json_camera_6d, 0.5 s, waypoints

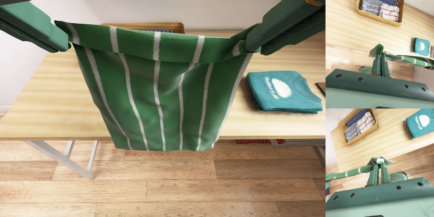R 112 -75 174, -13 9 99, 97 22 11, 8. L -122 -76 174, 13 8 99, 99 -6 -13, 2. Base. Head 0 54. Camera 1235, 0 -58 -81
{"right": {"position": [0.112, -0.075, 0.174], "rotation": [0.203, -0.973, 0.111, 0.971, 0.215, 0.107], "gripper": 0.008}, "left": {"position": [-0.122, -0.076, 0.174], "rotation": [-0.047, -0.995, 0.087, 0.990, -0.058, -0.129], "gripper": 0.002}, "base": [0.000, 0.000, 0.000], "head": [0.000, 0.949]}

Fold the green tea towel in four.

{"right": {"position": [0.112, -0.088, 0.233], "rotation": [0.203, -0.972, 0.120, 0.971, 0.216, 0.105], "gripper": 0.005}, "left": {"position": [-0.123, -0.090, 0.233], "rotation": [-0.047, -0.994, 0.097, 0.990, -0.059, -0.128], "gripper": 0.000}, "base": [0.000, 0.000, 0.000], "head": [0.000, 0.949]}
